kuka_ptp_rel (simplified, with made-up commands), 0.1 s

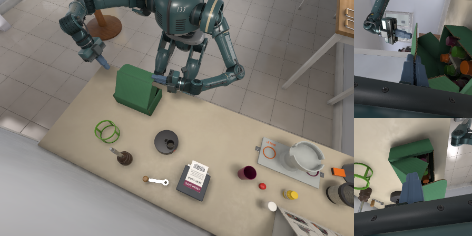R joints 102 36 -82 74 -68 93 133, 540 -150 982, 0 37 -93, -100 1 0, 0. L joints 41 46 -37 103 134 -45 15, 488 80 956, 18 -98 3, 16 0 -99, 2. Torso joints 251. Base. Camera 914 384 1612, -38 -16 -91, -41 91 1

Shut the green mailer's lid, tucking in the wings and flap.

R: GRIP(0.4)
L: PTP_REL {A1 2.88, A2 -0.12, A3 -1.45, A4 -1.53, A5 0.07, A6 -0.51, A7 4.92}
L: GRIP(3.9)
